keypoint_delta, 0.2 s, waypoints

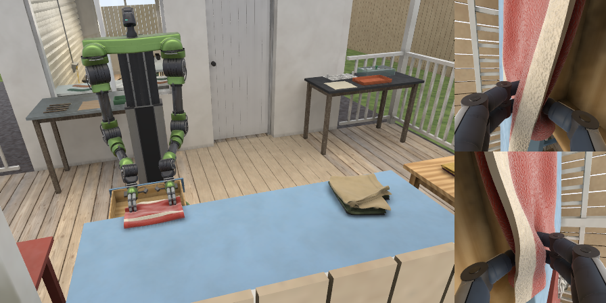R -536 1047 1401, 22 34 -91, 8 -94 -34, 3, tips 0 -7 141, 12 12 145, -12 12 145. L -334 1047 1449, 22 35 -91, -8 94 34, 2, tips 0 7 142, 12 -12 146, -12 -12 145. Base. Camera 1857, -2 45 89, 100 4 0

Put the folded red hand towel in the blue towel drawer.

R500486501499500500499508502t500517491i500483492m500482492 L500486501499499500499508502t500483490i500518492m500517492 B500500500
